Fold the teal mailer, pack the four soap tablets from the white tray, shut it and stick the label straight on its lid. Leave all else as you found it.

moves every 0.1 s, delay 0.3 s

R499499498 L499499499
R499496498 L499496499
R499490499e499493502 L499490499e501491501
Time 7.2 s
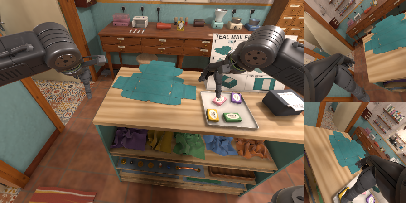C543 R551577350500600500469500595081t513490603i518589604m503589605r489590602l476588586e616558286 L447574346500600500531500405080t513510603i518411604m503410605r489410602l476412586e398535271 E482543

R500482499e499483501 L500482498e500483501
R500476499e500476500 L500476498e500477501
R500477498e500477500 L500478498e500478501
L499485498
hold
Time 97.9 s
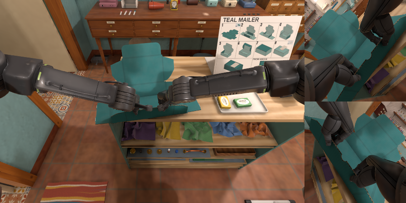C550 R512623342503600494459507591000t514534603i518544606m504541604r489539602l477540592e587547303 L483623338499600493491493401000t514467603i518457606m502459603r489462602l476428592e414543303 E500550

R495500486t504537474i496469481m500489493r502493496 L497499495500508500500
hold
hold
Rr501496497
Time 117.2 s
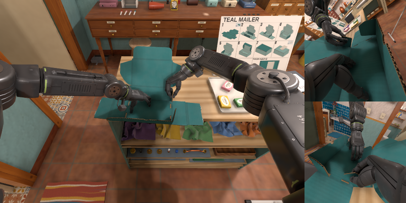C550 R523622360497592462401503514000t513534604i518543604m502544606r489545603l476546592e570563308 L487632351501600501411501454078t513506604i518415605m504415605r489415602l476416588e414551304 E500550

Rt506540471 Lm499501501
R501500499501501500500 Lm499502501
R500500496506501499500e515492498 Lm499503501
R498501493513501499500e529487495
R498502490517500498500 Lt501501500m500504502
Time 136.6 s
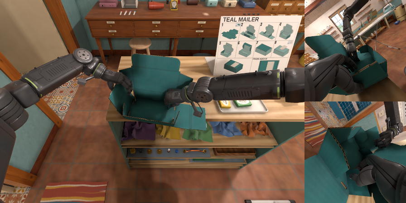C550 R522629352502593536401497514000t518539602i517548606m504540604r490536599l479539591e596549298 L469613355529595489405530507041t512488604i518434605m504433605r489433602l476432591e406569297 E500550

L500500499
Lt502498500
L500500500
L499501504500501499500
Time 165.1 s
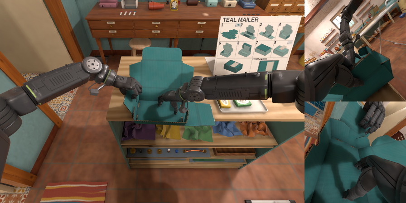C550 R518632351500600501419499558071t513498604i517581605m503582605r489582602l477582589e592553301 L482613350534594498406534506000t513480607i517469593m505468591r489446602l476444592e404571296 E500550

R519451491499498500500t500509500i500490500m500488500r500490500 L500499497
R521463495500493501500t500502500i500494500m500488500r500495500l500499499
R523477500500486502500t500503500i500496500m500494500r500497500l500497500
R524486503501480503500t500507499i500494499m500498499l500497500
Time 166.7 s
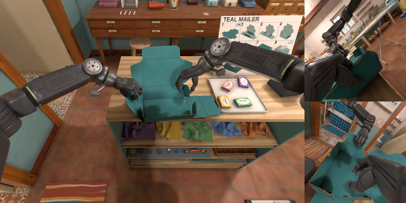C550 R536609356496598478401500517026t513521604i517559605m503559605r489559602l477561592e594554299 L483615349534594498406534506000t514480607i517469593m505469590r489446602l476444592e404571294 E500550

R500527493
hold
hold
hold
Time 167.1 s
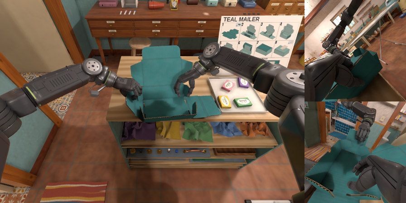C550 R536619358497593464401502513026t513521604i517559605m503559605r489559602l477561592e582562304 L483615349534594498406534506000t514480607i517469593m505469590r489446602l476444592e404571294 E500550

hold
hold
hold
hold
L501499498
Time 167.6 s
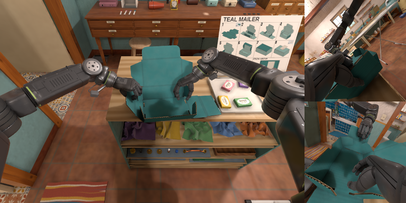C550 R535622357498593464401502513026t513521604i517559605m503559605r489559602l477561592e582563304 L483615349534594498406534506000t514480607i517469593m505469590r489446602l476444592e404571294 E500550

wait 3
Rt501514500i501491501m500489501
Rt505532490i500481493m501482491
Rt505532488i500481493m501482491
Ri499485492m501483489
Ri498484491m501487488
hold
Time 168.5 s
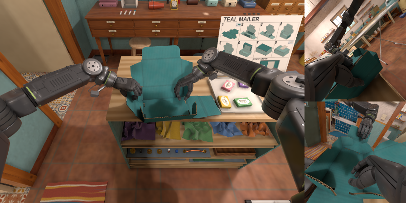C550 R536622357498593465401502513013t513528605i518554606m503553606r489559602l477561592e582563304 L483615349534594498406534506000t514480607i517469593m505469590r489446602l476444592e404571294 E500550

Ri497484491m500495492
Ri494485491m500497492
hold
Rm500496492
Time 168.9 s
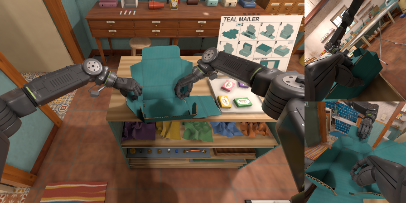C550 R536622357498593465401502513000t515543600i522545602m505532590r489559602l477561592e582563304 L483615349534594498406534506000t514480607i517469593m505469590r489446602l476444592e404571294 E500550

Ri497486491m500495491
hold
Ri497486491m500495491
Ri498486491
R500497498t502493503i499504503m500506507r500495500l500495500
R500485497t500474506i500515504m499524516r500501500l500501500e502489501
R501472497t500469506i499519503m499530515r500507500l500508500 L499500498
R503468500t498472504i499516501r500510500l500510500 L497501498
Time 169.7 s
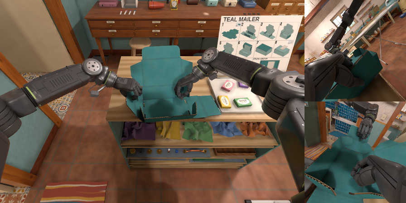C550 R536622357498593465401502513000t513546598i519544601m504533588r489559602l477561592e582563304 L483615349534594498406534506000t514480607i517469593m505469590r489446602l476444592e404571294 E500550

R505471504m500513503 L493502498
R507476508 L491503498
R508480510e487489506 L489504498
R506486508m500501500
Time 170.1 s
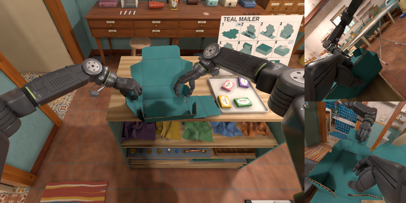C550 R536616357498594465401502513032t513518604i518563605m503561604r489564602l477566592e584559304 L483615349534594498406534506000t514480607i517469593m505469590r489446602l476444592e403571294 E500550

hold
hold
hold
R500499499
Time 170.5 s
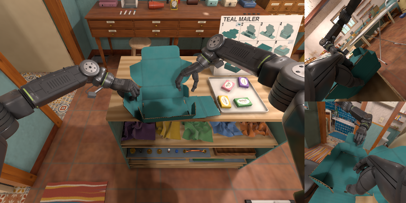C550 R538610360498593464401502513041t512512604i517566605m504566605r489567602l477569592e582556305 L480616348534594498406534506000t514480607i517469593m505469590r489446602l476444592e402572293 E500550

hold
hold
R500490493t501497500i500503500m500503500r500503500l500503500 L498501497503501500500
R500483488501501499500t501492500i500508500m500509500r500508500l500508499 L495502496505502501500
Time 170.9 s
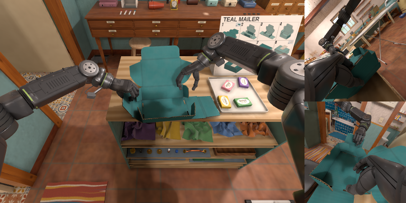C550 R538609360498593465401502513042t512512604i517566605m504566605r489567602l477569592e581555305 L479616348534594498406534506000t514480607i517469593m505469590r489446602l476444592e402572292 E500550

R493483484505505498500t500487500i500513500m500514500r500513500l500511497 L492502496505504501500
R485489483510510497500t500488500i500511500r500511500l500509497 L490501498503505500500
R477495482513514496500r500507500 L489500500502505500500
R473498482516516496500m500502500e527480484 L489500501501506500500
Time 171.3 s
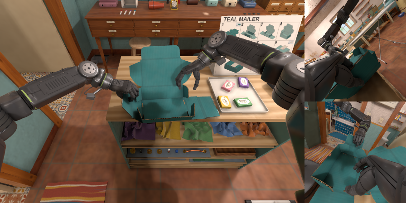C550 R538607359498594465401503513053t513507604i517572605m503572605r489572602l477575591e583554304 L479616348534594500406534508000t514480607i517469593m505469590r489446602l476444592e401572292 E500550

R471500481516516496500l500501500e521476485 L488500501500506500500
R470500480517516497500 L488500501500506500500
R470500480517516497500 L488500501500506500500
R471500481516516497500 L488499501500506501500
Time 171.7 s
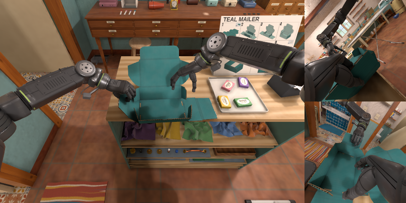C550 R533605355499597476403505525071t513497604i517581605m503581605r489582602l477581589e593548299 L476617348534594501407534513000t514480607i517469593m505470590r489446602l476444592e401572291 E500550

R478499485512511498500 L489499501500505501500
L491499501500505501500
hold
hold
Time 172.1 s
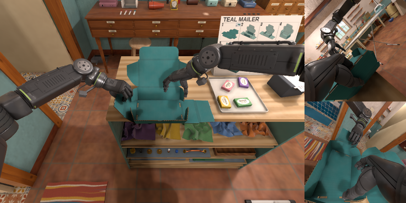C550 R523606350502600496410503544071t513497604i517581605m503581605r489582602l477582589e596539296 L472617349534594498408534520000t514480607i517468593m505470589r489446602l476444592e402573292 E500550

hold
hold
hold
R495508499500504500500 L500500498
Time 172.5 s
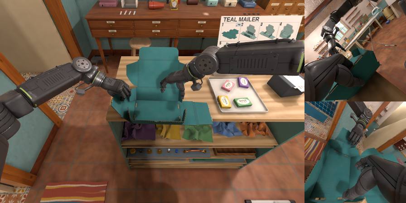C550 R521606349502600499412502547071t513497604i517581605m503581605r489582602l477582589e595535296 L470617349534594497409534523000t514480607i517468593m505470589r489446602l476444592e403572293 E500550

R491518500500507500500 L500500496
R488529501500508500500e485511512
R488537501500507500500
R489541501500505501500e487528513
R491544501500504501500e488532512
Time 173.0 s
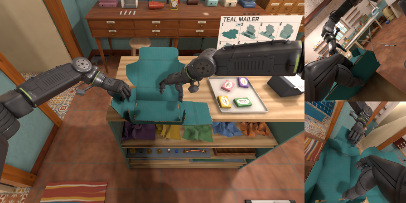C550 R520608349502600499413502549071t513497604i517581605m503581605r489582602l477582589e594535297 L470617349534594497409533523000t514480607i517468593m505470589r489446602l476444592e402572293 E500550

R493546500
R496546500
R498538499
R500528499
